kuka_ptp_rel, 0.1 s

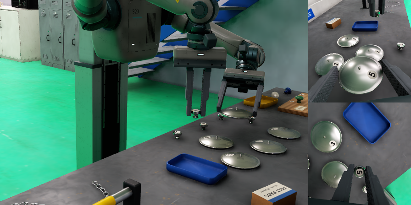R joints -58 137 39 80 120 -69 -108, 676 -430 117, 0 0 -100, -78 -63 0, 25. L joints 67 14 -75 89 -113 38 1, 683 -205 75, 29 -82 -50, -94 -34 0, 97. Torso joints 653. Camera 1195 -1265 413, -60 76 -27, 78 63 4

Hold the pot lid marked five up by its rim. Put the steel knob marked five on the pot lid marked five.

R: PTP_REL {A1 0.41, A2 0.47, A3 0.98, A4 0.41, A5 0.05, A6 -0.77, A7 -2.81}
R: GRIP(19.0)
L: PTP_REL {A1 0.53, A2 -1.70, A3 -0.13, A4 -1.13, A5 -0.68, A6 0.24, A7 0.95}
L: GRIP(87.7)
